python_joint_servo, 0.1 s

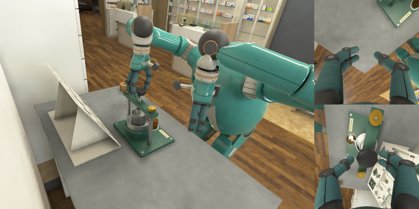R joints 132 40 -72 84 -73 100 -131, 493 12 240, 1 1 -100, 89 45 1, 59, tips 0 -39 145, 12 37 147, -12 37 147. L joints 130 93 -75 113 -65 102 -78, 429 289 250, 0 0 -100, -64 -76 0, 35, tips 0 26 145, 12 -25 146, -12 -25 146. Torso joints 377. Base. Camera 772 640 590, -43 -74 -52, -89 46 8
right.servo_j([2.306, 0.699, -1.249, 1.465, -1.266, 1.745, -2.286])
right.gripper.move(0.059)
right.move_thumb(0.000, -0.039, 0.145)
right.move_index(0.012, 0.037, 0.147)
right.move_middle(-0.012, 0.037, 0.147)
left.servo_j([2.260, 1.618, -1.315, 1.980, -1.127, 1.774, -1.356])
left.gripper.move(0.035)
left.move_thumb(0.000, 0.026, 0.145)
left.move_index(0.012, -0.025, 0.146)
left.move_middle(-0.012, -0.025, 0.146)
torso.move(0.377)
base.move(0.000, 0.000, 0.000)

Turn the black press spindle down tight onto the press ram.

right.servo_j([2.306, 0.700, -1.250, 1.465, -1.267, 1.744, -2.285])
right.gripper.move(0.055)
right.move_thumb(0.000, -0.035, 0.145)
right.move_index(0.012, 0.033, 0.147)
right.move_middle(-0.012, 0.033, 0.147)
left.move_middle(-0.012, -0.026, 0.146)
